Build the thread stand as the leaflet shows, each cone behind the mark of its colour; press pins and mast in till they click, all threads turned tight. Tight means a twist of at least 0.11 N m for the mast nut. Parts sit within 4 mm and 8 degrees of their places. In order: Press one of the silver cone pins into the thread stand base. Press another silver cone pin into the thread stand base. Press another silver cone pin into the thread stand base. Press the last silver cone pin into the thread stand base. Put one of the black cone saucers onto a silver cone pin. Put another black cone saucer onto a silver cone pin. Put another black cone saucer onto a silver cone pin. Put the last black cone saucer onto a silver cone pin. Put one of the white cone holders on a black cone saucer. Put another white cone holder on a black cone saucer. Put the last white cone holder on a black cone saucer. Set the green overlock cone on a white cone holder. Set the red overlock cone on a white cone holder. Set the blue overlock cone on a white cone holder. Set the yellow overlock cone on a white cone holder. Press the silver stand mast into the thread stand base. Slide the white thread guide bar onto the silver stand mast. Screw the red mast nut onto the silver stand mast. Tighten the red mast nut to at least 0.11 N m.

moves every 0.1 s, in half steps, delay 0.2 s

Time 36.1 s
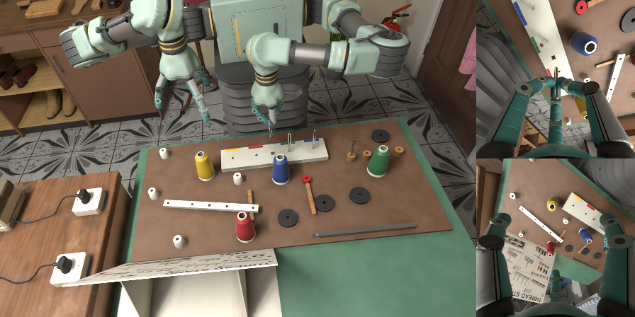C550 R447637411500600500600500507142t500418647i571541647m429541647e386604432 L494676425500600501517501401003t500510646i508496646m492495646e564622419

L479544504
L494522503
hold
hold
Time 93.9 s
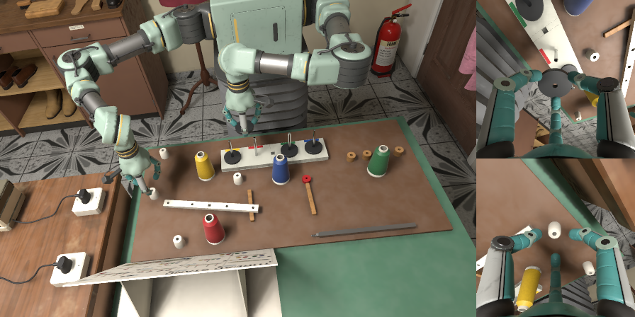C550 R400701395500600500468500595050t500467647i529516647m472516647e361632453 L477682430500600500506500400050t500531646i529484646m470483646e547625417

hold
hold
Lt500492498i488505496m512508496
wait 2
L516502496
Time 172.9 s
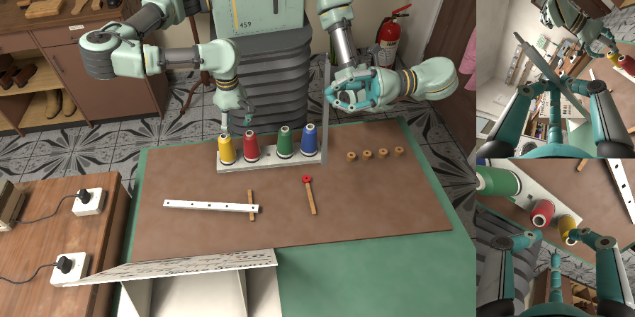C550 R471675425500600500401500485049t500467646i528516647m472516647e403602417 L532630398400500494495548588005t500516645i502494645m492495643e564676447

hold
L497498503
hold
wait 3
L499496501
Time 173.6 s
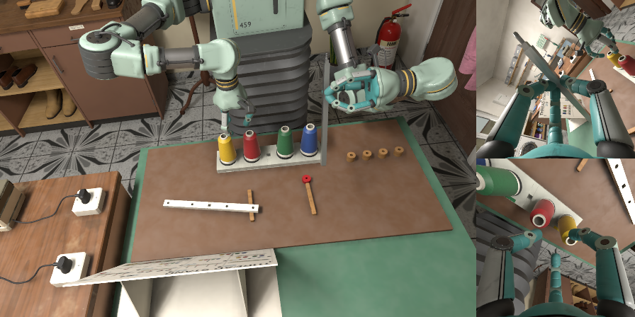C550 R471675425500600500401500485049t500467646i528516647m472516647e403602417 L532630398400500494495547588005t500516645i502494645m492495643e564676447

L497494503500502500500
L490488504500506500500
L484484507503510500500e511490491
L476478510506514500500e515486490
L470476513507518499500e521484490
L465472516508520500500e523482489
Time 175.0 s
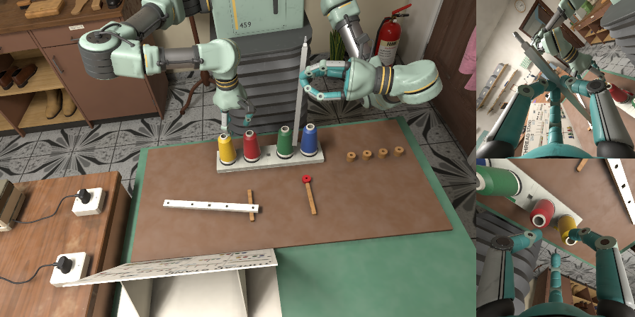C550 R471675425500600500401500485049t500467646i528516647m472516647e403602417 L518622405403501526524536590005t500516645i502494645m492495643e575669444

L479504519514516497500e569446498
L486508514513512496500e569444501
L490512507513506496500e566440501
L496514501514502494500e565436502
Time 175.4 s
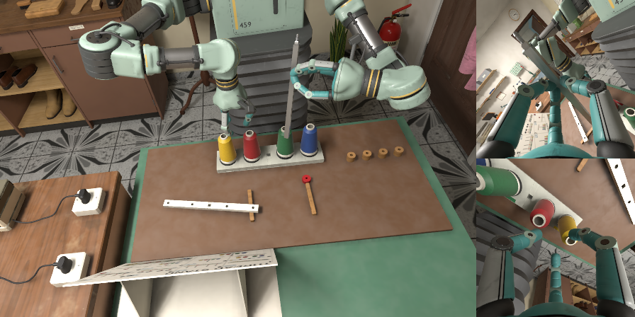C550 R471675425500600500401500485049t500467646i528516647m472516647e403602417 L514623409407500537536528589005t500516645i502494645m492495643e587661443

L500518497514496494500e564434507
L507522490513492496500e559436508
L513526484513486496500e555438512
L518530476513482496500e551440514
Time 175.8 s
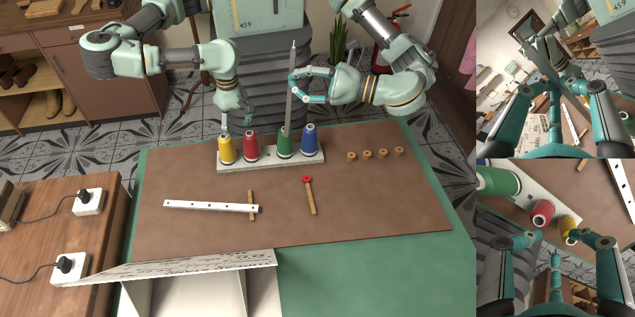C550 R471675425500600500401500485049t500467646i528516647m472516647e403602417 L513626409407500538537519591005t500516645i502494645m492495643e598651444

L525534469513476496500e548446519
L532538464513472496500e544452521
L538542462511470497500e540462525
L544542461511468497500e536466524
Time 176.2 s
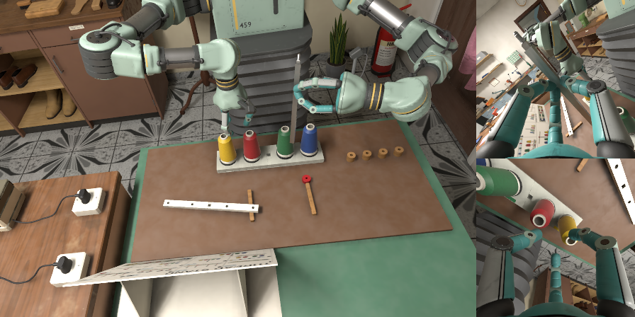C550 R471675425500600500401500485049t500467646i528516647m472516647e403602417 L516632404404500528527511595005t500516645i502494645m492495643e608641447

L545544463510468499500e531474525
L548542466510468499500e527480524
L545540469508472500500e521486521
L542534474507476499500e516490515
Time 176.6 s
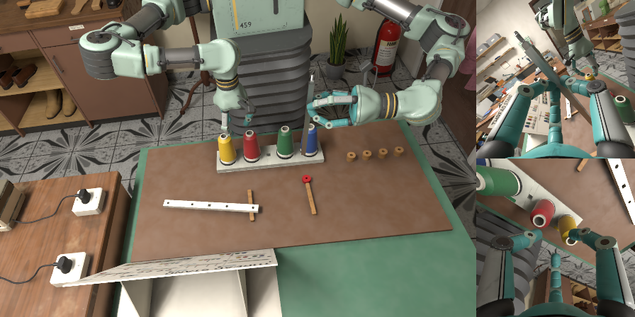C550 R471675425500600500401500485049t500467646i528516647m472516647e403602417 L524640396400500509509505599005t500516645i502494645m492495643e615634452

L532528481506482500500e510492510
L523516489503486500500
L510506496
hold
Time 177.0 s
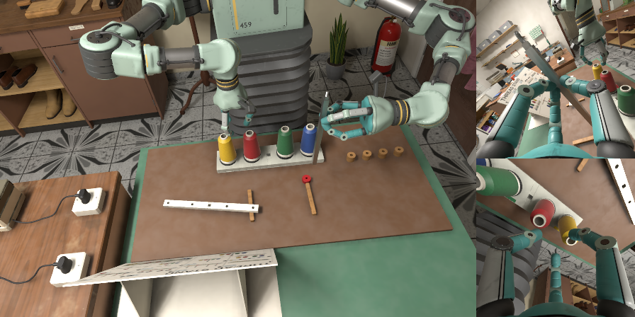C550 R471675425500600500401500485049t500467646i528516647m472516647e403602417 L531646391400500496496500600005t500516645i502494645m492495643e619632456

hold
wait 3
L494496503
hold
hold
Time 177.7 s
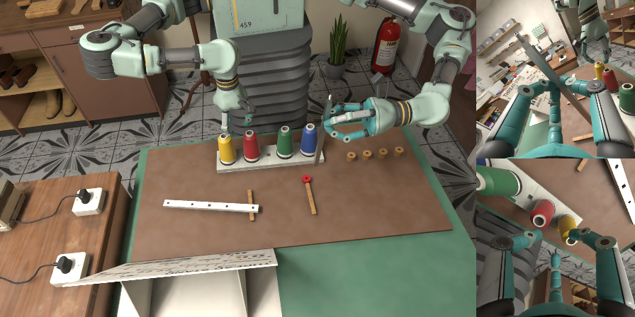C550 R471675425500600500401500485049t500467646i528516647m472516647e403602417 L532647390400500494494500600005t500516645i502494645m492495643e620632457

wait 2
L497496503
L487496504
L469496509500502500500e490490482
L445498513500504500500e484480470
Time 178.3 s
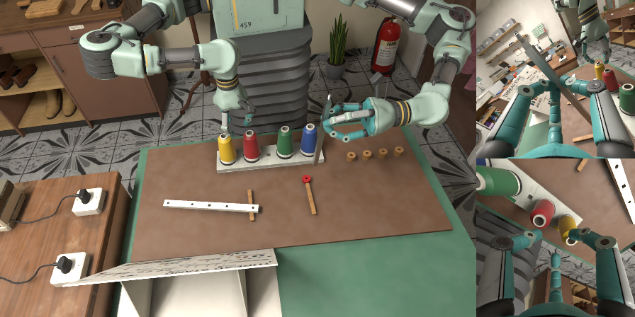C550 R471675425500600500401500485049t500467646i528516647m472516647e403602417 L531647390400500494494500600005t500516645i502494645m492495643e620632457

L425500519e480474463
L408506525500504500500e473472456
L400514530e467468451
L400524533e463472449
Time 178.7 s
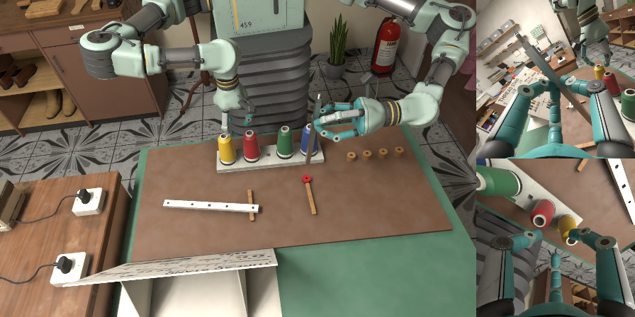C550 R471675425500600500401500485049t500467646i528516647m472516647e403602417 L524647392400500495495500600005t500516645i502494645m492495643e618629454

L408534536e461476451
L421540537e463488458
L437540536499498499500e464500465
L454536530e472506475
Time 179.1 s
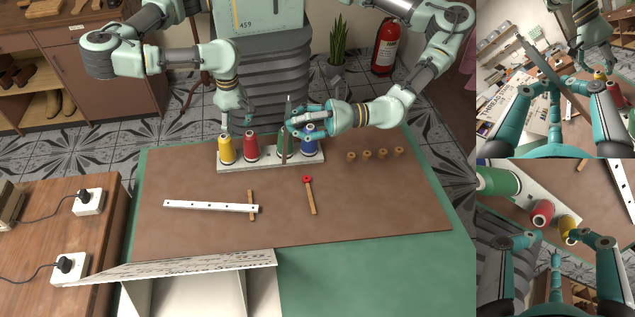C550 R471675425500600500401500485049t500467646i528516647m472516647e403602417 L508650397400499496496500600005t500516645i502494645m492495643e613625446

L470524521e480504483
hold
L494502506
hold
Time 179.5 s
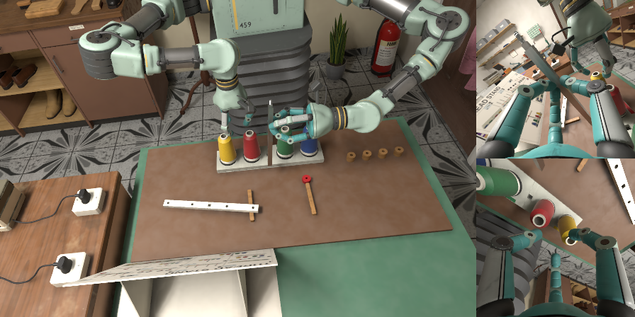C550 R471675425500600500401500485049t500467646i528516647m472516647e403602417 L498657402400500496496501600005t500516645i502494645m492495643e608625441

hold
L497500523496500499500
L496502544490502496500
L495506562486502494500
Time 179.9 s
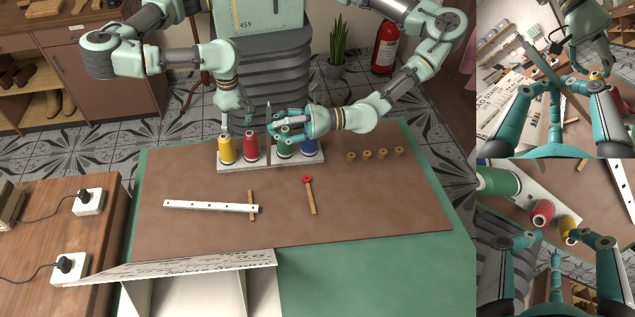C550 R471675425500600500401500485049t500467646i528516647m472516647e403602417 L498658402400500495495501600005t500516645i502494645m492495643e608625441

L495506568486504494500
L493510575
L493510578
L493510572
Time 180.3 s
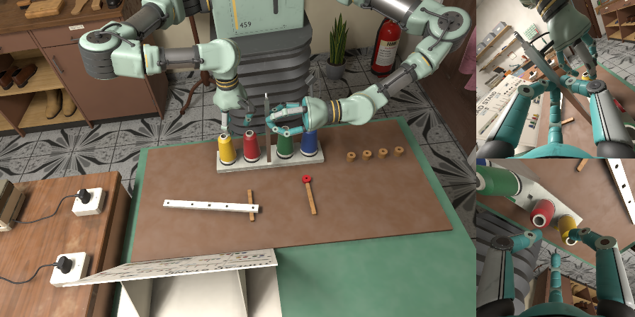C550 R471675426500600500401500485049t500467646i528516647m472516647e403602417 L497659412400502497497508600005t500516645i502494645m492495643e611626444

L495506562
L496502541
hold
hold
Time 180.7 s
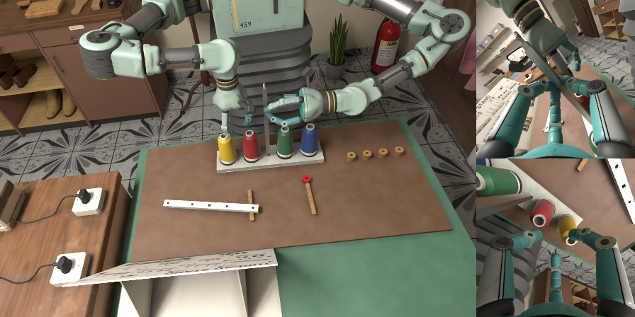C550 R471675426500600500401500485049t500467646i528516647m472516647e403602417 L496661423400503497497509600005t500516645i502494645m492495643e614630449

hold
L499498501
hold
L500498503
L500500503
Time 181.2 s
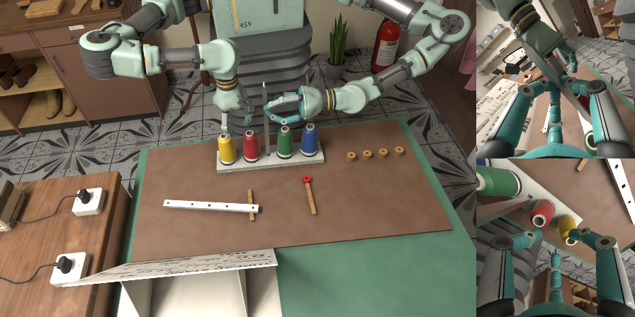C550 R471675425500600500401500485049t500467646i528516647m472516647e403602417 L496662425400503497498509600005t500516645i502494645m492495643e615631450

hold
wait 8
L501500499
L501504496
L501516496
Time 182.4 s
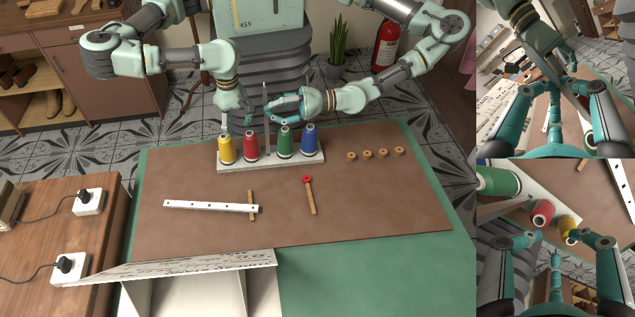C550 R471675425500600500401500485049t500467646i528516647m472516647e403602417 L497662425400503497498509600005t500516645i502494645m492495643e615631450

L500524497
L499528501
L500524503
L499516504
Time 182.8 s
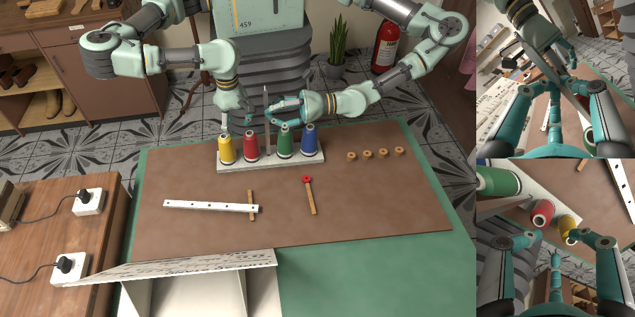C550 R471675425500600500401500485049t500467646i528516647m472516647e403602417 L497665424400503497498509600005t500516645i502494645m492495643e614632450

hold
hold
hold
L500502506
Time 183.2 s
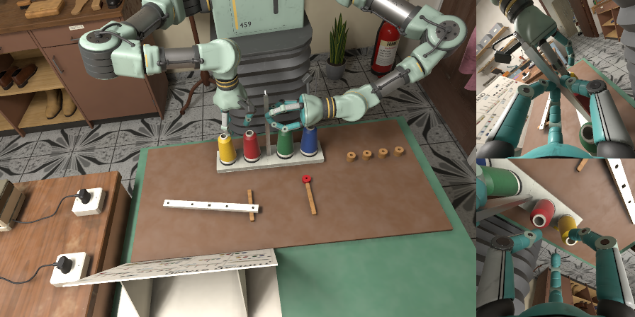C550 R471675425500600500401500485049t500467646i528516647m472516647e403602417 L497668424400503497498509600005t500516645i502494645m492495643e614635450

L501508507
L501516507
L501518504
L499520504
L500524503
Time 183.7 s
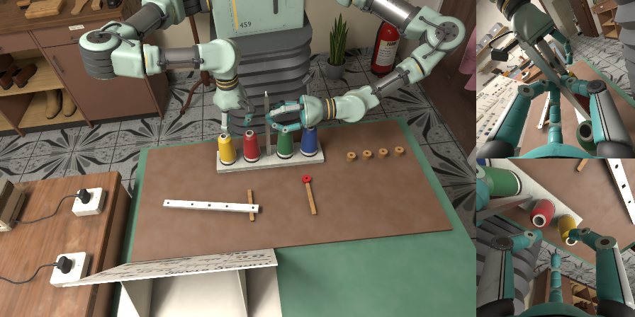C550 R471675425500600500401500485049t500467646i528516647m472516647e403602417 L497670425400502497498509600005t500516645i502494645m492494643e614636451

hold
Li472521471
hold
hold
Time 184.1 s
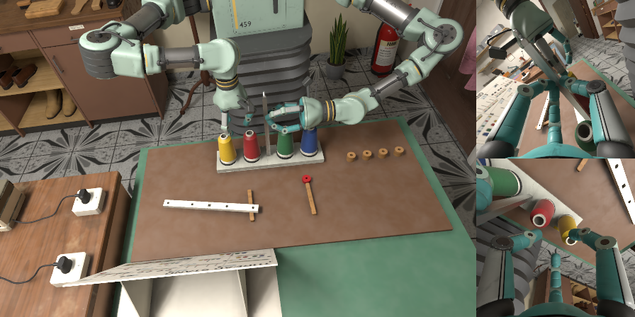C550 R471675426500600500401500485049t500467646i528516647m472516647e403602417 L497671425400501498498509600005t500515645i503493646m494494643e613637451

L500502503
L500492503499498496500
L500488503
L500490503
hold
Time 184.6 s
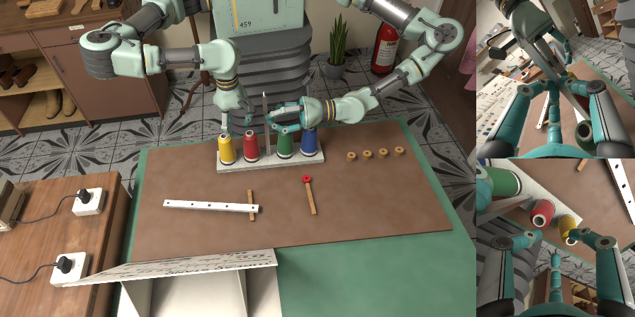C550 R471675425500600500401500485049t500467646i528516647m472516647e403602417 L497671425400502497497509600005t500515645i503493646m494494643e613637451

Lm524516478
hold
R499496501t500497500i503502500m497502500 Lt500481490i478517480m519513485
R494490494499514499500 L499496504t500498499i492505495m507503496
R487482485499530499500 L496498504t500505502i501499501m500499501
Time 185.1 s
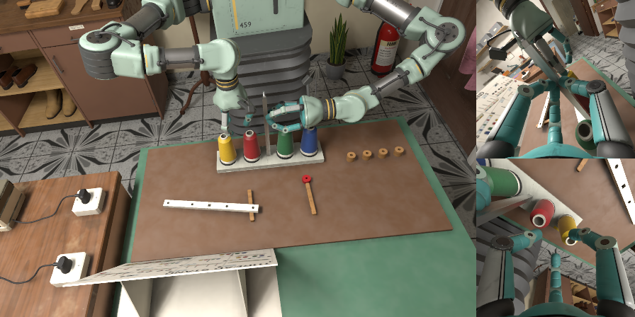C550 R471675425500600500401500485049t500467646i528516647m472516647e403602417 L498670424400503497497509600000t500510643i502495645m493495643e614636451

R476486465499552499500 Lt500506501i502498500m499498500
R468496446500570500500 L499498504t500507502i503497500m498497500
R460512432500582500500 L514498506t500508502i504497500m498497500
R458522428501586499500 L533500504t500517502i520491500m488493501
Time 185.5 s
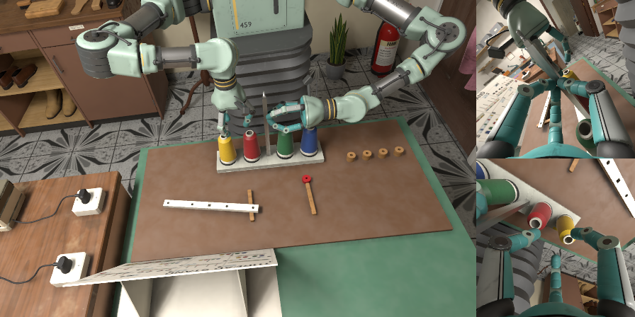C550 R470673423501600500400501499056t500464646i531518647m469518647e400601418 L498670424400503497497509600005t500512643i504493646m491494644e614636451

R458528428500586497500 L557498502i524491500m486493502
R461532431500586497500 L565498502499500499500t500508501i517494501m488494502
R463534432499586499500 L552498498490502493500i508498501m493497502
R461536434500586500500 L531500491482502485500m496498501
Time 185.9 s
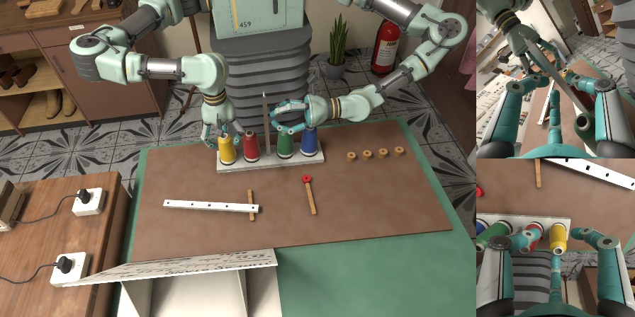C550 R463677411502600500412501547056t500464646i531518647m469518647e394606422 L502670425400503497497509600033t500529646i519486646m482488645e617634453

R461538434500588500500 L514502480466506472500
R460542435501588499500 L510504470454508461500m498499500
R463544435501588499500 L510504465443512452500
R464546439501586499500 L512504462442516448500
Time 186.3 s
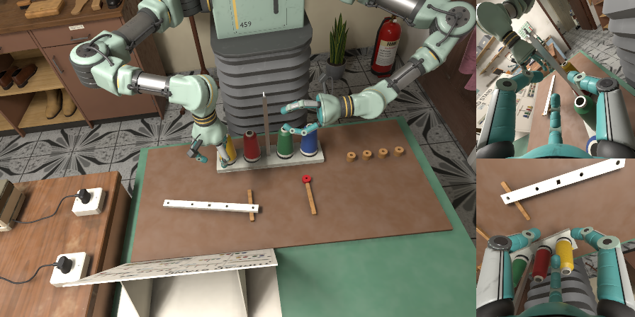C550 R457683399502600500446501584056t500464646i531518647m469518647e390613424 L509671423401510497499518598045t500531646i527484647m474485646e620628455

R467550442501582499500 L512504462440522447500t500501500
R470554448500574497500 L514504460443526447500
R474556458499550499500 L511504460444530448500
R481550470 L511504460446534447500
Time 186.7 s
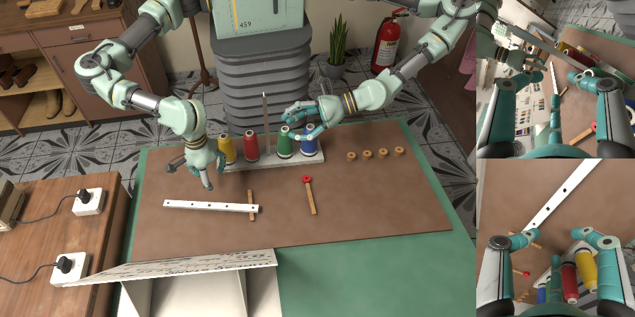C550 R450691388503600500495500600056t500464646i531518647m469518647e389620425 L512673417407537498517548586046t500531646i527484647m473484646e617613449

R490530485 L511504460449538447500
R497510497 L511504460452542447500
R500498503500500500500 L511506460457546447500
L511506460460548447500e394416460
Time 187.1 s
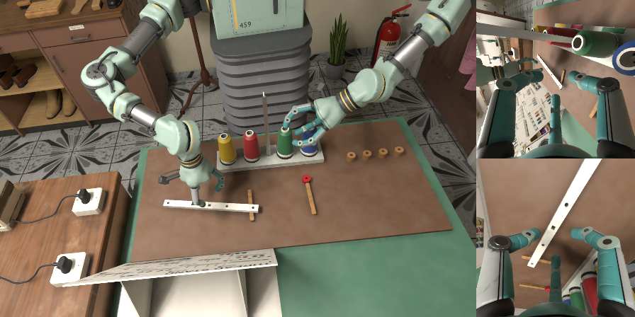C550 R447700381504600500517500599056t500464646i531518647m469518647e391626425 L514675410422562498548563561046t500531646i527484647m473484646e606593440

L512506462464552448500e399438465
L512506462467554448500e411458471
L511506460471558449500e406468470
L511508460476560448500e406480470
